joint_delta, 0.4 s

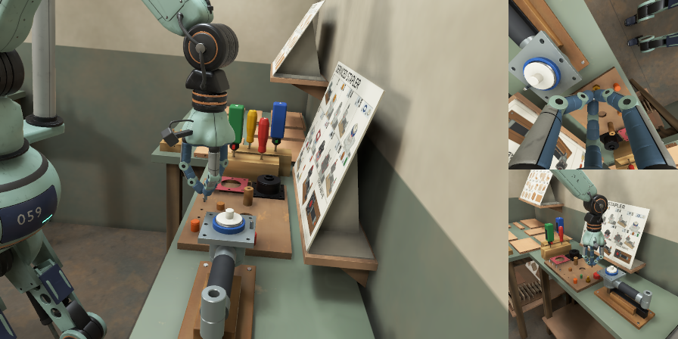R joints -4 22 104 0 46 -128, 468 31 164, -1 1 -100, -67 75 1, 1, tips 0 -8 146, 8 5 146, -8 4 146. Torso joints 279. Base. Camera 747 -571 466, -28 89 -37, 94 33 8

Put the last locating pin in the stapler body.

R571530424507545374499t500506497i492496496m508496496 B500500500
